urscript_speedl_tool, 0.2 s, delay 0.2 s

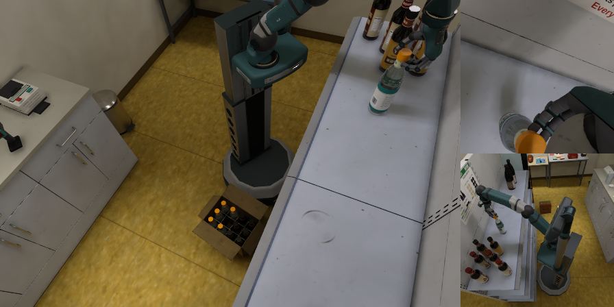R 447 611 684, -36 80 47, 49 60 -64, 34, tips 16 21 124, 22 71 126, 4 69 125. Base. Camera 2104, -8 85 53, 100 10 0

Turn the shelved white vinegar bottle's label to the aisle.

speedl(in_tool([0.002, -0.003, 0.001, -0.03, -0.82, -1.06]), a=5)
rq_move(205)
set_thumb([0.000, 0.000, 0.000])
set_index([0.000, 0.000, 0.000])
set_middle([0.000, 0.000, 0.000])
set_base([0.000, 0.000, 0.00])
